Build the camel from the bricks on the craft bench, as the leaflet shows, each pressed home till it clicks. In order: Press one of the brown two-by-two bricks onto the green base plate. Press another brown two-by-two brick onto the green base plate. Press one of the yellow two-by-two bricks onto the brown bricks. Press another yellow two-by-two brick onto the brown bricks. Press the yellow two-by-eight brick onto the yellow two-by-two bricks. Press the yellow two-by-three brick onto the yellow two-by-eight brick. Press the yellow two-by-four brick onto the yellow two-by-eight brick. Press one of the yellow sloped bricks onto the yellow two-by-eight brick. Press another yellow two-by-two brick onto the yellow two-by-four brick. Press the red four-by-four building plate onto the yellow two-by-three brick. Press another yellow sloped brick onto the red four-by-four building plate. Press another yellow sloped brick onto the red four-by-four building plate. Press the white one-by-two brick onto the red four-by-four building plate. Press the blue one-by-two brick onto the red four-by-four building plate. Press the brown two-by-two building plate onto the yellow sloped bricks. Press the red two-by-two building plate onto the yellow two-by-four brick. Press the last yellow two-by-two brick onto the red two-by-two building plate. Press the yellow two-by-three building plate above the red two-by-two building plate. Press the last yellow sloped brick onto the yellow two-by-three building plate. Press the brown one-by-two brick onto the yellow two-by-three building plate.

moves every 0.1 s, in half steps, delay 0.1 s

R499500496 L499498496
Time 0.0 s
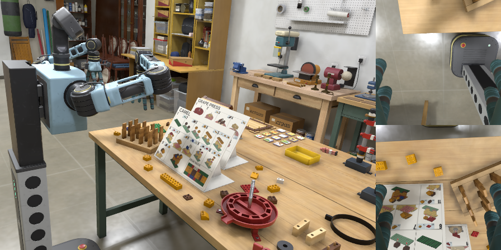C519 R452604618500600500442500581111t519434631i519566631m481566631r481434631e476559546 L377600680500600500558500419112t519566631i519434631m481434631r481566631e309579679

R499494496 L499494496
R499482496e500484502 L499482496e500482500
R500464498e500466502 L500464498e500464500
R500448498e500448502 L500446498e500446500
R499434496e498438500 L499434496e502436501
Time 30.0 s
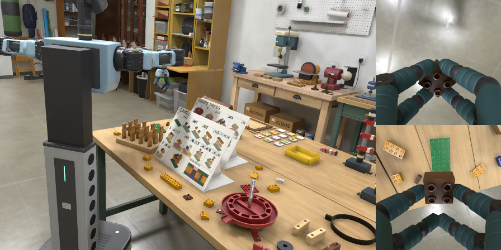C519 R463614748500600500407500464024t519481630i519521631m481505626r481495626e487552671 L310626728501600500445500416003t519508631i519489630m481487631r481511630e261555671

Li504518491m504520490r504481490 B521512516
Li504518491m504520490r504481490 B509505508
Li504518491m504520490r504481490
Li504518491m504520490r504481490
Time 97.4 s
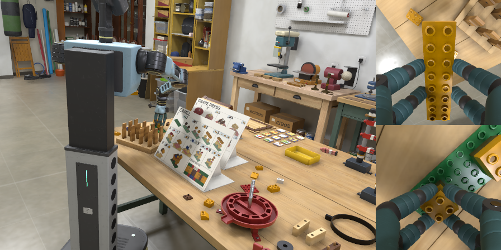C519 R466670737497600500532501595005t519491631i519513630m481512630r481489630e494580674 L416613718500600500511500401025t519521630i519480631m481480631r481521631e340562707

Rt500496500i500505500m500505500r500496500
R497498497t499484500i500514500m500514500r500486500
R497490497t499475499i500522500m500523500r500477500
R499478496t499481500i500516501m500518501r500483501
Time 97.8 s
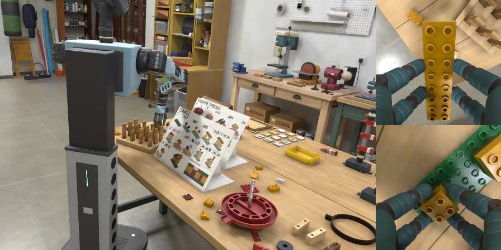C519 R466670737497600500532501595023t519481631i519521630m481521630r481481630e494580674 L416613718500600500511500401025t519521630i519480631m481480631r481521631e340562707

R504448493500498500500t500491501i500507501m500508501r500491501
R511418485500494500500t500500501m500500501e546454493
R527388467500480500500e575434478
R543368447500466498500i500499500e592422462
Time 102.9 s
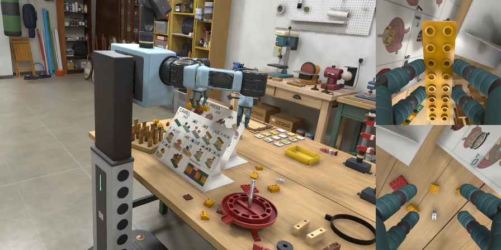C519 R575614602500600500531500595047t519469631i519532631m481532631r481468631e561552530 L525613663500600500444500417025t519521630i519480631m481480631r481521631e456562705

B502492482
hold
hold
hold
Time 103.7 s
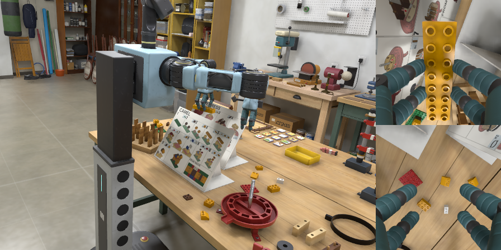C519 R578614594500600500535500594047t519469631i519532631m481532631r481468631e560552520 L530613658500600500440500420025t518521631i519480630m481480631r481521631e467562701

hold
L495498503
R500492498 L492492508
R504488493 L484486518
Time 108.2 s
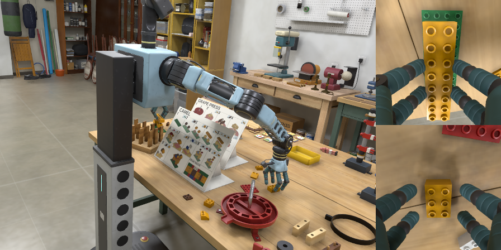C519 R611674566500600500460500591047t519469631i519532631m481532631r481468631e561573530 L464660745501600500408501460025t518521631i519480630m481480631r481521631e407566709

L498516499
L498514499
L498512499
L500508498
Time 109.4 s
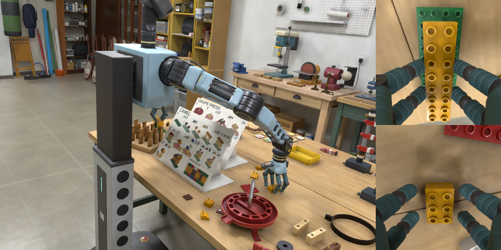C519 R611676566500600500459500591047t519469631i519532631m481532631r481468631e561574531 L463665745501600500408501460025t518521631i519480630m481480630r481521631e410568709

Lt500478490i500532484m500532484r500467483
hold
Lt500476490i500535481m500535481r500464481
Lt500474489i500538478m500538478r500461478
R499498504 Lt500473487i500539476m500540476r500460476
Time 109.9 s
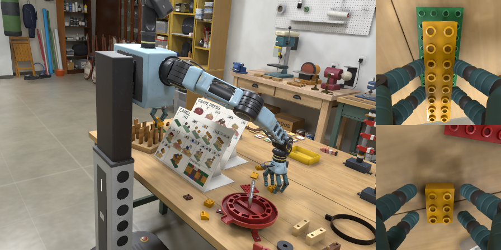C519 R611676566500600500459500591047t519469631i519532631m481532631r481468631e561574531 L463665745501600500408501460024t519521630i519480630m481480630r481521630e410568709

R499496506
R498496507
hold
hold
hold
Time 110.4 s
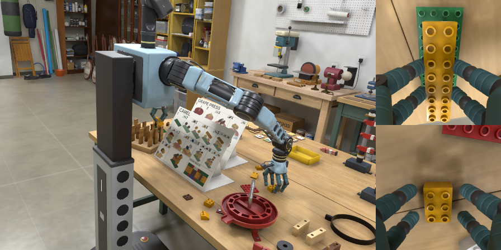C519 R611675566500600500459500591047t519469631i519532631m481532631r481468631e561574531 L463665745501600500408501460024t519521630i519480630m481480630r481521630e410568709

R499498502t500506500i500494500m500494500r500506500 L498510499t500479492i500532484m500532484r500468484
Rt500512500i500488500m500488500r500512500 L498502499t500493498i500512496m500512496r500488496
Ri500488500m500488500r500512500 L498498499t500501500i500499500m500499500r500501500
Rt500508498i500488497m500488497r500512497 L498496499t500503500i500497500m500497500r500503500
Rt500517493i500474489m500474489r500525489 L498490499t500505500i500495500m500495500r500505500
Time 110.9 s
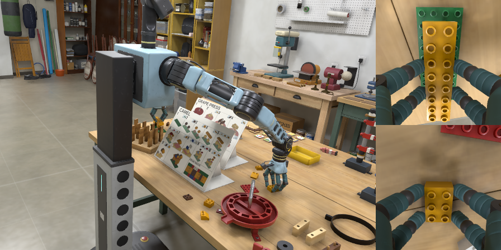C519 R611675567500600500459500591028t519478632i519523632m481522632r481477631e561574531 L463665745501600500408500461028t519523630i519478630m481478630r481523630e410567709

Rt500523489i500465482m500466482r500534483 L498482499t500509500i500490500m500490500r500509500
R498492499t500521491i500469485m500469485r500531485 L498468499t500508501
R498480499i500468485 L500458498t500504501m500494501
R495450503i500468484m500469484r500531485 L500450498t500501501i500497501r500502501
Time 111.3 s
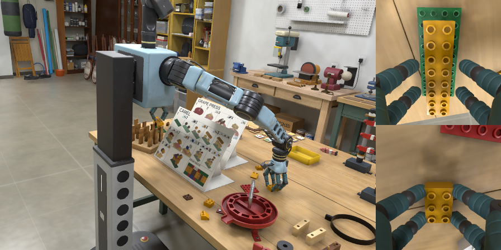C519 R611675567500600500459500591025t519480630i519521631m481521631r481479630e561574531 L463662745501600500408501460045t519531630i519470630m481470630r481530630e408566709

R486416512e499450461 L498446499
R466386529e496436450 L500446498
R444368548e495436452 L498448499
R422366568e492444459 L498458499
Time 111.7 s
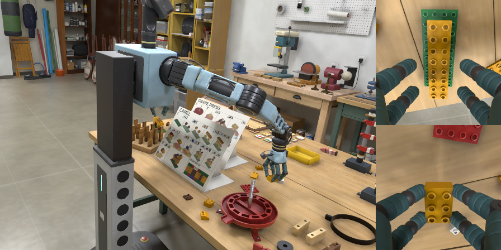C519 R609662569501600500459500591025t519480630i519521631m481521631r481479630e561567525 L463653745501600500408501460047t519531631i519468631m481468631r481532631e405563709

R408368582 L498468500
R402372589 L500482500
R399376592
R395380595
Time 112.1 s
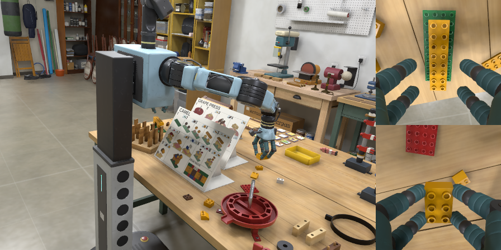C519 R595640582501600500459500591025t519480630i519521631m481521631r481479630e560559519 L463648745501600500408501460047t519531631i519468631m481468631r481531631e403562708

R392388598
R388406601e523474554
R388428599e527478570
R403468585e525486570
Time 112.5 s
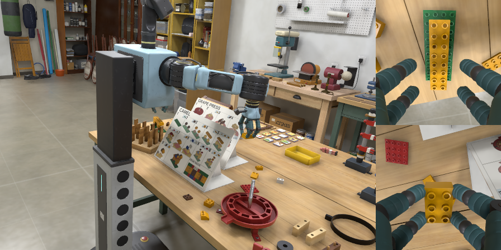C519 R578623598501600500459500591025t519480630i519521631m481521631r481479630e562555523 L463648745501600500408501460047t519531631i519468631m481468631r481531631e403561708

R424504568
R451526543
R470532522
R485524508
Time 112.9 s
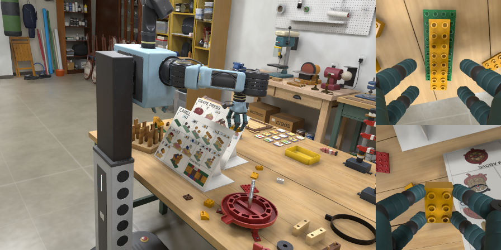C519 R566623609501600499459501591025t519480630i519521631m481521631r481479630e565554533 L463649745501600500408501460047t519531631i519468631m481468631r481531631e403561708

R494514499
hold
hold
R500500498
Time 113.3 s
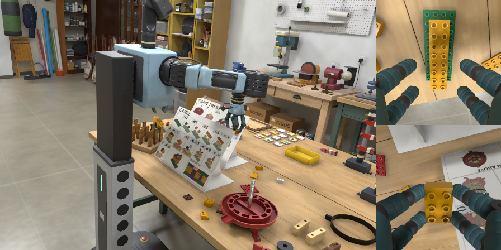C519 R565626610500600500459500591025t519480630i519521631m481521631r481479630e565555535 L463648745501600500408501460047t519531631i519468631m481468631r481531631e403561708

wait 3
R501500494
R501502494
hold
hold
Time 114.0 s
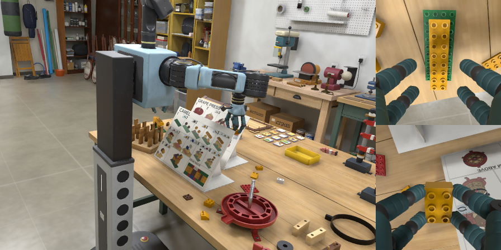C519 R565626610500600500459500591025t519480630i519521631m481521631r481479630e565555534 L463648745501600500408501460047t519531631i519468631m481468631r481531631e403561708

hold
hold
B499502505
B498506516
B497511531
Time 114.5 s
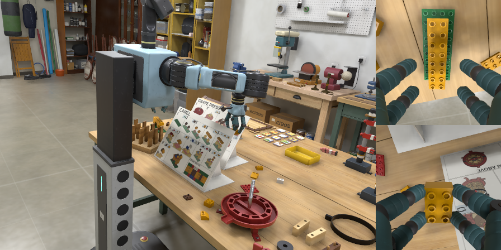C519 R565626611500600500458500591025t519480630i519521631m481521631r481479630e565555535 L461648745501600500409500459047t519531631i519468631m481468631r481531631e402561708

L494500501500500500500 B495516545
B493521556
B491524564
B490526570
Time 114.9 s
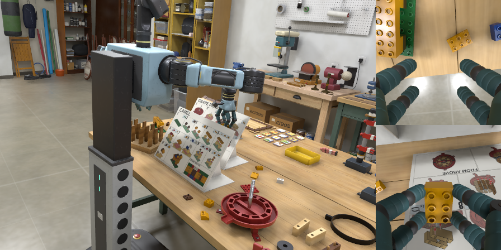C519 R554626631500600500446500584025t519480630i519521631m481521631r481479630e565555553 L432648750500600500415500447047t519531631i519468631m481468631r481531631e382561705

B490527573
B490526573
B491525569
B492522562
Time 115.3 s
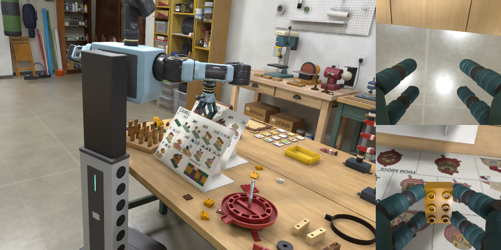C519 R531626659500600500429500570025t519480630i519521631m481521631r481479630e559555585 L386649749501600500429500430047t519531631i519468631m481468631r481531631e348561694

B493519552
B495515540
B497510526
B499504512
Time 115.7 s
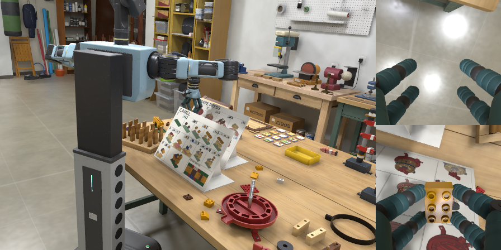C519 R512626675500600500420500560025t519480630i519521631m481521631r481479630e551555607 L356648742501600500440501420047t519531631i519468631m481468631r481531631e325561682

R505500497 B503507509
B510518518
B516533531
B520544542
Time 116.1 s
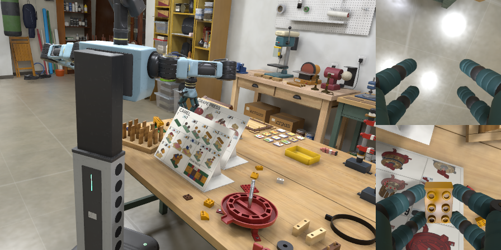C519 R507626682499600501417499556025t519480630i519521631m481521631r481479630e547555616 L348647742500600501443500418047t519531631i519468631m481468631r481531631e318562680

B522550548
B522550548
B520544543
B516534533
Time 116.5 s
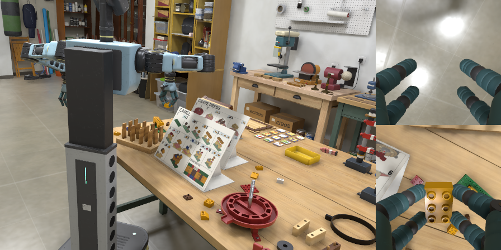C519 R476626711501600500410501544025t519480630i519521631m481521631r481479630e528555649 L310649749501600500455500411047t519531631i519468631m481468631r481531631e292561681

B510520520
hold
hold
Rt500519493i500467483m500468484
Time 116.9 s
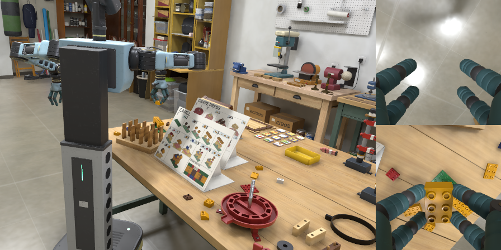C519 R465626719500600500408500539025t519480630i519521631m481521631r481479630e517555663 L298649749501600500460500408047t519531631i519468631m481468631r481531631e279561680

hold
hold
hold
hold
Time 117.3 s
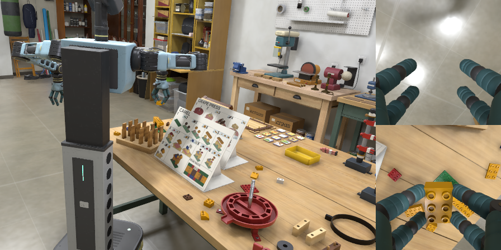C519 R466626719500600500408500539025t519480630i519521631m481520631r481479630e517555663 L299648748500600500460500408047t519531631i519468631m481468631r481531631e280561681

hold
hold
R500492502 L499490496
R495486512500498500500 L490482494500496500500
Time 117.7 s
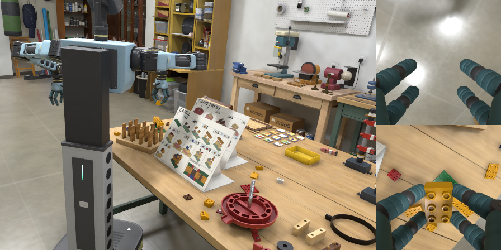C519 R466626719500600500408500539025t519480630i519521631m481520631r481479630e517555663 L299648748500600500460500408047t519531631i519468631m481468631r481531631e280561681

R484488535500490500500 L469474483500480500500
R473504558500476500500 L445472468500460500500
R461536585500452500500 L428476458500438500500
R452566602500428500500 L419484452500420500500
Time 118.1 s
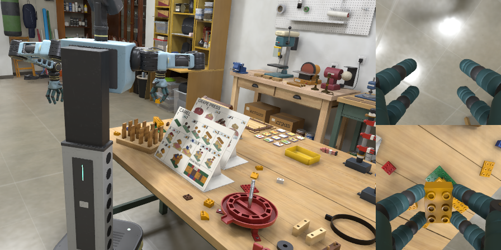C519 R463625725500600499405500532025t519480630i519521631m481520631r481479630e515555668 L293645745500600500472500404047t519531631i519468631m481468631r481531631e278560677

R448590611502410501500 L412492449500408500500
R450602609502402501500 L411500447500404500500
R457606597504412501500e395554570 L414510451500414502500
R465602578504430501500 L423518455499432502500
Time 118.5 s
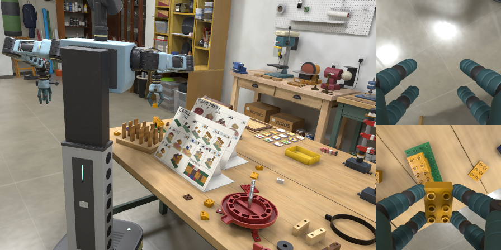C519 R455639743499600498401499486025t519480630i519521631m481520631r481479630e501562682 L279644738500600501521500402047t519531631i519468631m481468631r481531631e275556669

R477586551504454499500 L445522466498456500500
R488566528 L468520477
R496540511 L487514487500492500500
hold
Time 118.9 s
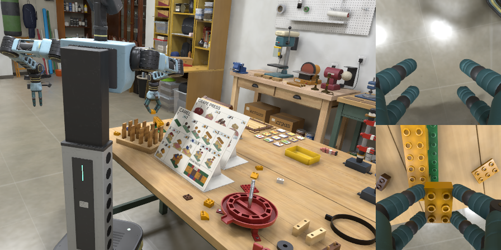C519 R451652751500600499408499461025t519480630i519521631m481520631r481479630e488569689 L270647733500600500544500410047t519531631i519468631m481468631r481531631e275554666

hold
hold
hold
R511500495
R523502492500500502500
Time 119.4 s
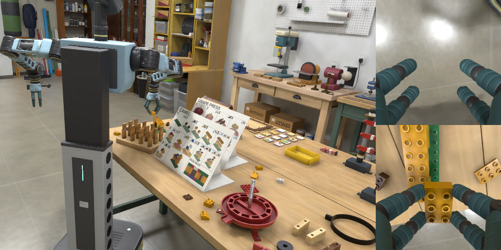C519 R452654752500600500408500461025t519480630i519521631m481520631r481479630e486571689 L270648733500600500544500410047t519531631i519468631m481468631r481531631e275554666

R533502492500498502500
R539502491
R539502491500498502500
R537502491
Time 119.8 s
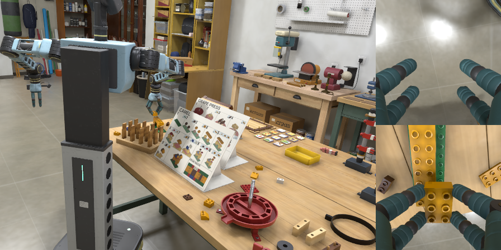C519 R455654751499600500408499460025t519480630i519521631m481520631r481479630e489571688 L270648733500600500544500410047t519531631i519468631m481468631r481531631e275554666

R525508494
R515514494
R507518496
R503518497
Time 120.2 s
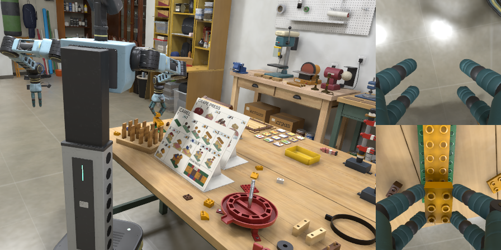C519 R460656750499600500408499460025t519480630i519521631m481520631r481479630e492571686 L270648733500600500544500410047t519531631i519468631m481468631r481531631e275554666

R501514498
R501512498
R501508498
R501508498
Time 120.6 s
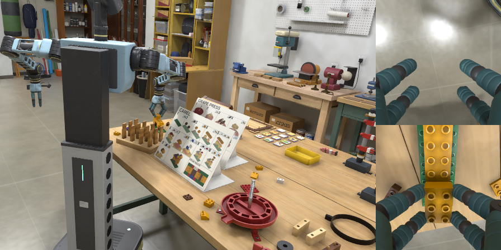C519 R460658750499600500409499460025t519480630i519521631m481520631r481479630e491573686 L270648733500600500544500410047t519531631i519468631m481468631r481531631e275554666

R501508498
R501514498
R501522498
R501528498
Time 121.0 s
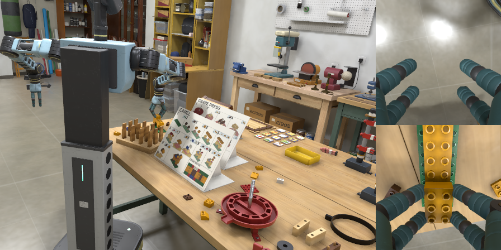C519 R460659750499600500409499460025t519480630i519521630m481520631r481479630e490573686 L270648732500600500544500410047t519531631i519468631m481468631r481531631e275554666

R501528498t500521492i500468485
hold
R501528498t500521491i500468484m500468484r500532484
hold
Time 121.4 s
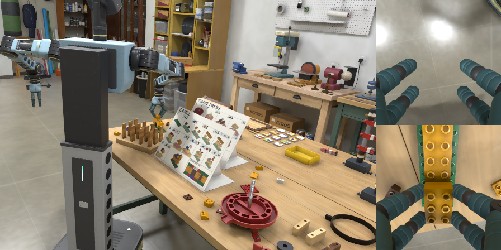C519 R460659750499600501408499460024t519480630i519521630m481520630r481479630e490574686 L270648732500600500544500410047t519531631i519468631m481468631r481531631e275554667

hold
R501512498t500523490i500466482m500466482r500534482
R500498498500500500500t500524489i500464480m500464480r500536480e506490501
R500490498t500525489i500463480m500463479r500537480
R500482498 L502498501
hold
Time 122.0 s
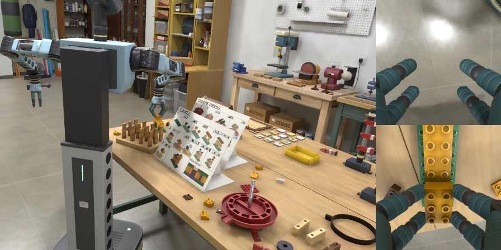C519 R460659750499600501409499460024t519480630i519521630m481520630r481479630e491573686 L270648733500600500544500410047t519531631i519468631m481468631r481531631e275555666

hold
R501492494
hold
Rt500524489i500464480m500464480r500536480
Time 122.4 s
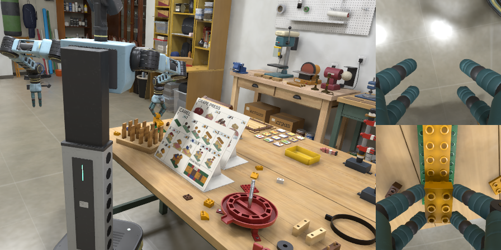C519 R460657750499600501408500460024t519480630i519521630m481520630r481479630e492571686 L270648733500600500544500410047t519531631i519468631m481468631r481531631e275555666

hold
R501502498
R504506499500500502500
R506510499
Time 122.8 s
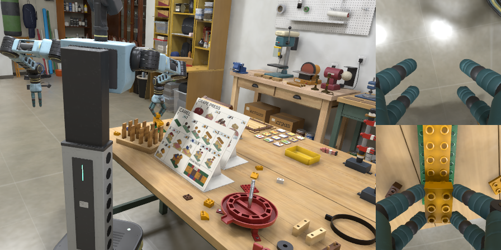C519 R460657750499600501408499460024t519480630i519521630m481520630r481479630e492571686 L270648733500600500544500410047t519531631i519468631m481468631r481531631e275555666

R504512499
R504510499
R502508500
R501508498
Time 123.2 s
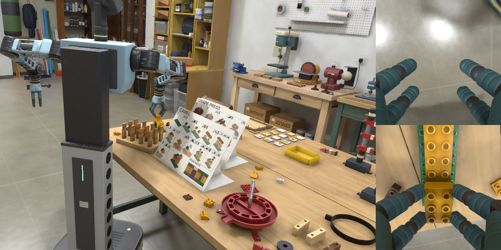C519 R460659750498600501408499460024t519480630i519521630m481520630r481479630e491572686 L270648733500600500544500410047t519531631i519468631m481468631r481531631e275555666

R501510498
R501516498
R501524498
R501526498
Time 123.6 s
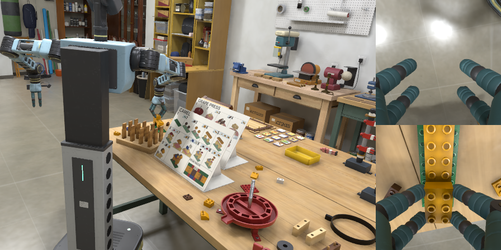C519 R460659751498600501408499460024t519480630i519521630m481520630r481479630e491573686 L270648732500600500544500410047t519531631i519468631m481468631r481531631e275554666

R501524498i500463479m500463479
hold
Rt500525489r500537479
hold
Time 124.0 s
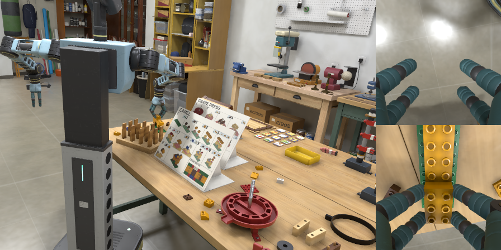C519 R460660751498600501408499460024t519480630i519521630m481520630r481479630e490574686 L270648732500600500544500410047t519531631i519468631m481468631r481531631e275555667

hold
R501510496t500513495i500479492m500479492r500521492
R501502496t500499500i500499500m500499500r500499500
R501500498t500498500i500502500m500502500r500498500
R501498498t500496500i500504500m500504500r500496500
R501490498t500493500i500507500m500508500r500494500
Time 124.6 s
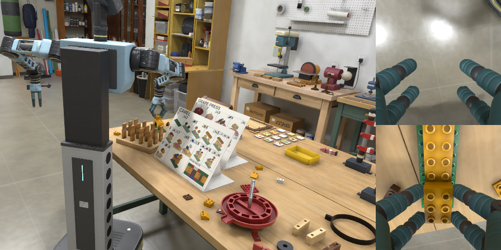C519 R460660751498600501408499460028t519478630i519522630m481522631r481477630e490574686 L270648733500600500544500410047t519531631i519468631m481468631r481531631e275555666

R501478496t500492501i500508500m500509500r500493500
R503452495t500495501i500506500m500506500
R509428494500502500500i500503501r500497501
R521396493500506500500e540442488
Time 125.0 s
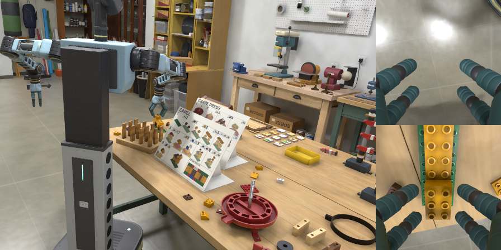C519 R460657750498600501408499460043t519470631i519530630m481530631r481471630e492572686 L270648733500600500544500410047t519531631i519468631m481468631r481531631e275555666

R536372487498510500500
R547356483498514500500
R555350479498518500500
R559346480498520499500
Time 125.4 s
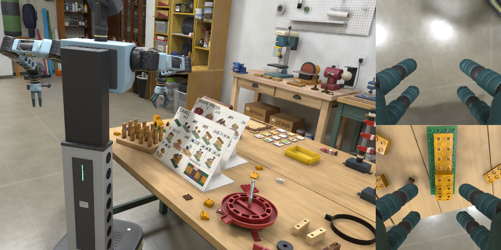C519 R465639749498600501407499464044t519470631i519531631m481530631r481469631e500562683 L270648733500600500544500410047t519531631i519468631m481468631r481531631e275555666

R561346479498522499500e539434464
R565350478498520499500e535436465
R567358478498518499500e530442464
R566388476498512499500e527456465
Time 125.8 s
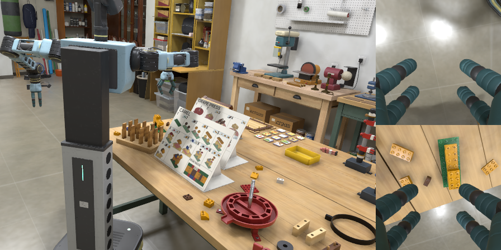C519 R474615746499600501403500475044t519470631i519531631m481530631r481469631e508552676 L270648733500600500544500410047t519531631i519468631m481468631r481531631e275554666

R560424477
R545466483500504500500
R528494489
R515506494
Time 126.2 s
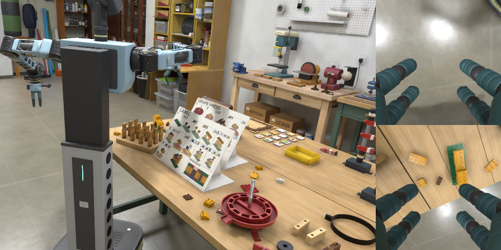C519 R484600743500600501402500480044t519470631i519531631m481530631r481469631e512546671 L270648733500600500544500410047t519531631i519468631m481468631r481531631e275555666

hold
hold
hold
hold
